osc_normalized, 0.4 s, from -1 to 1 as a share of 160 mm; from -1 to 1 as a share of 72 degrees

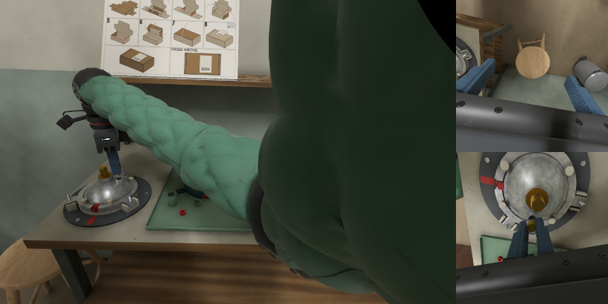R 741 73 102, 0 0 -100, 90 43 0, 13. L 572 438 296, 0 0 -100, 0 100 0, 110. Base. Camera 256 -224 401, 90 -1 -44, 1 -100 3

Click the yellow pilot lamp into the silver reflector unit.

[-0.002, -0.001, -0.049, 0.002, 0.005, 0.000, 0.99, -0.001, 0.003, -0.001, 0.000, 0.000, 0.000, -1.00, 0.000, 0.001, 0.001]
